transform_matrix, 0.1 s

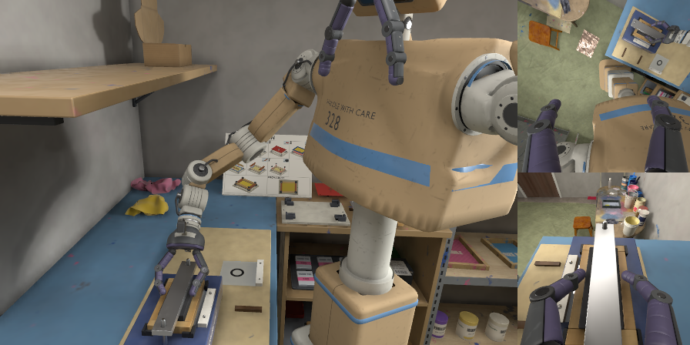R 424 -120 120, 34 70 -63, 90 -44 0, 54, tips 0 -35 146, 0 35 147. L 219 177 624, 0 0 -100, 0 -100 0, 126, tips 0 75 146, 0 -74 147. Base. Camera 531 573 644, -38 -87 -33, -92 39 2
right matrix: 0.281 0.898 0.339 0.424 0.566 -0.441 0.696 -0.120 0.775 -0.004 -0.632 0.120; gripper: 0.054; thumb: 0.000 -0.035 0.146; index: 0.000 0.035 0.147
left matrix: 1.000 0.000 0.000 0.219 0.000 -1.000 -0.001 0.177 0.000 0.001 -1.000 0.624; gripper: 0.126; thumb: 0.000 0.075 0.146; index: 0.000 -0.074 0.147
base: 0.000 0.000 0.000

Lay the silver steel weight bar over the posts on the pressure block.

right matrix: 0.281 0.898 0.339 0.423 0.566 -0.441 0.696 -0.122 0.775 -0.004 -0.633 0.135; gripper: 0.057; thumb: 0.000 -0.038 0.146; index: 0.000 0.038 0.147
left matrix: 1.000 0.001 0.000 0.219 0.001 -1.000 -0.001 0.177 0.000 0.001 -1.000 0.624
